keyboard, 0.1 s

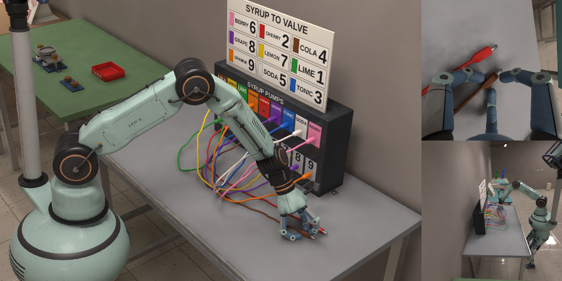R 281 1092 1243, 42 84 -34, -25 -26 -93, 30, tips 0 -23 133, 20 12 133, -20 11 133. Base. Camera 1101, 0 52 85, 100 0 0

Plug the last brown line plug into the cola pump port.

-
